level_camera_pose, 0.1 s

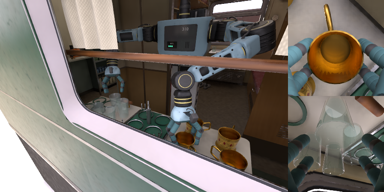R -183 294 692, 2 92 -39, 100 0 4, 70, tips 19 -43 131, 19 43 131, -19 43 131, -19 -43 131. L 132 370 371, 3 96 -29, -99 0 -13, 57, tips 19 36 130, 19 -37 131, -19 -36 131, -19 35 131. Base. Camera 1154, -2 44 90, 100 5 0
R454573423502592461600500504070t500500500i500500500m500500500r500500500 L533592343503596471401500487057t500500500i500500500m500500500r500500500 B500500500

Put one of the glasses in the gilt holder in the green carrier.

R454573423502592461600500504071 L531588344502596471400500494040t500484497i500527494m500527494r500474493
